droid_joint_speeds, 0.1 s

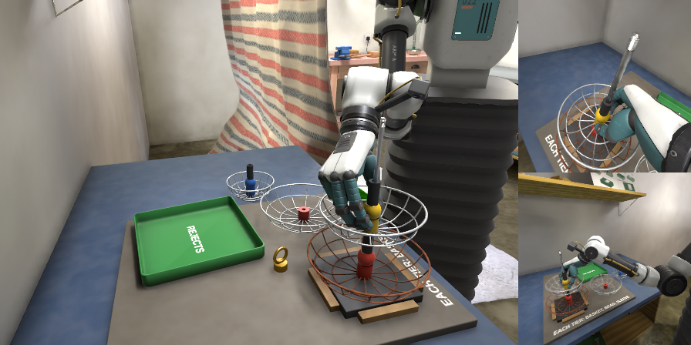R joints 28 -3 92 -5 -76 38, 620 -200 999, 21 35 -91, 86 -50 1, 17, tips 15 28 124, 24 61 125, 6 59 126, -10 40 59, -21 40 53. Torso joints 433. Base. Camera 1127 -207 1290, -87 -29 -40, -31 95 -2

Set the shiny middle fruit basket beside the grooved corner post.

[0.03, -0.02, 0.02, -0.04, -0.08, -0.01, 0.98, -0.007, 0.026, -0.016, 0.000, 0.000, 0.000, 0.003, -0.016, -0.007, 0.000, 0.000, 0.000, 0.000, 0.000, 0.000, 0.000, 0.000, 0.000, 0.00]
